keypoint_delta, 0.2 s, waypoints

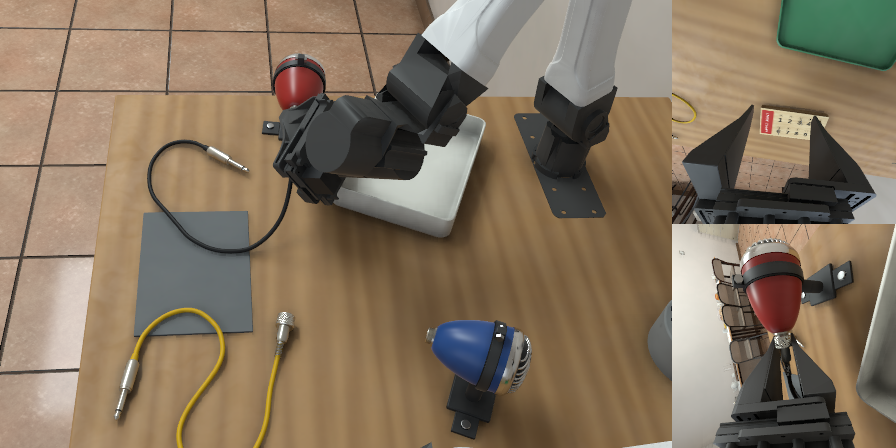R 3 587 695, -69 51 51, 60 80 0, 18. L 84 551 110, 1 100 3, 12 2 -99, 75. Camera 663, 7 74 67, 100 -9 0

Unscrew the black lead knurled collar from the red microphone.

R415458503666619494687555492
